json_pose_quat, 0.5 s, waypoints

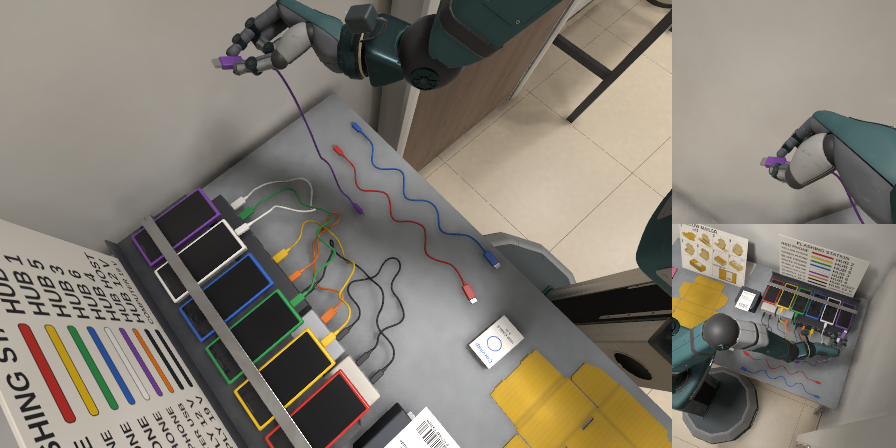R 622 392 366, 33 91 -24, 94 -35 -1, 3, tips 16 35 123, 16 62 126, 6 45 62. Base. Camera 273 501 719, 27 -16 -95, -64 -77 -5
{"arm": {"position": [0.622, 0.392, 0.366], "rotation": [0.354, -0.648, -0.449, -0.503], "gripper": 0.003, "thumb": [0.016, 0.035, 0.123], "index": [0.016, 0.062, 0.126], "middle": [0.006, 0.045, 0.062]}, "base": [0.000, 0.000, 0.000]}

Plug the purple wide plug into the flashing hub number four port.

{"arm": {"position": [0.620, 0.392, 0.366], "rotation": [0.354, -0.647, -0.450, -0.503], "gripper": 0.000, "thumb": [0.016, 0.042, 0.121], "index": [0.016, 0.054, 0.123]}, "base": [0.018, 0.000, 0.000]}
